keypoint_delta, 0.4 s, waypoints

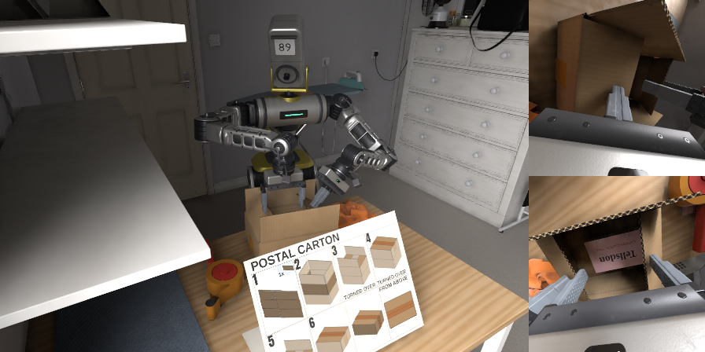R 48 562 928, -1 100 0, -96 -1 -27, 110. L 156 588 977, -63 69 -36, -68 -71 -19, 0. Base. Camera 1495, -1 44 90, 100 2 0

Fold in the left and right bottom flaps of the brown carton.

R519526505502499500502502499 L497525499493493498492494498 B500500500
